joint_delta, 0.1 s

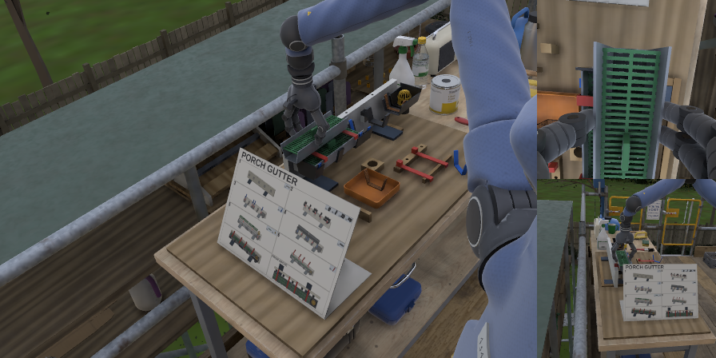R joints 5 122 -33 95 -60 29 132, 456 -901 210, 0 -1 -100, 77 -64 0, 66, tips 0 -44 176, 15 45 178, -15 45 178. Torso joints 691. Base. Camera 348 389 1050, 15 -78 -61, -99 -9 -13

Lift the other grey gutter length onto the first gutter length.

R500498499501501497501487t500504499i500496500m500496500
